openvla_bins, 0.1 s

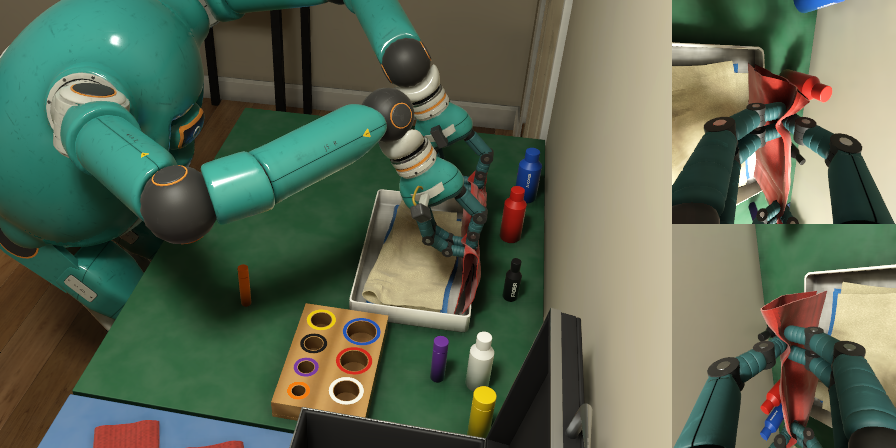R 191 28 1144, 53 74 43, -83 32 47, 0, tips 0 -5 144, 12 8 144, -12 9 144. L 224 -67 1275, 51 74 43, 83 -30 -46, 0, tips 0 6 144, 12 -6 143, -12 -6 143. Base. Camera 847, 0 -79 -62

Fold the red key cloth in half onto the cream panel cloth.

122 128 129 128 127 130 0 128 128 128 128 128 128 128 128 128 123 128 130 129 127 129 0 128 128 128 128 128 128 128 128 128 128 128 128
